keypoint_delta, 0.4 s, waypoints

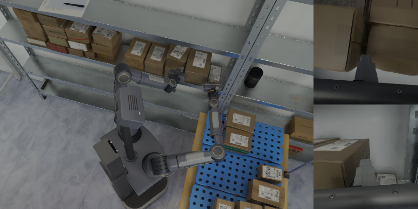R 401 1367 989, 4 -5 100, 100 -2 -4, 0. L 203 1362 1034, 42 34 84, -90 7 42, 0. Base. Camera 2583, 2 87 49, 100 -2 0

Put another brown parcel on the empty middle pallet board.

R504500547496500500505500499 L511500519496500501504499497 B500500500
